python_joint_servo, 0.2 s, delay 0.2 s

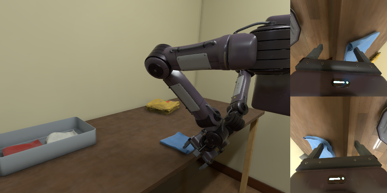R joints 72 34 -136 118 4 -61 35, 360 -63 788, 56 20 -80, -82 1 -57, 104. L joints 85 10 -146 116 -20 -61 79, 351 37 788, 56 -21 -80, 82 -1 57, 104. Torso joints 772. Base. Camera -51 747 1271, 70 -68 -25, -69 -72 2
right.servo_j([1.255, 0.588, -2.379, 2.058, 0.064, -1.059, 0.605])
right.gripper.move(0.104)
left.servo_j([1.487, 0.173, -2.544, 2.032, -0.345, -1.066, 1.373])
left.gripper.move(0.104)
torso.move(0.772)
base.move(0.000, 0.000, 0.000)

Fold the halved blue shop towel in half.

right.servo_j([1.210, 0.607, -2.370, 2.058, 0.140, -1.067, 0.514])
left.servo_j([1.463, 0.189, -2.542, 2.033, -0.318, -1.084, 1.333])
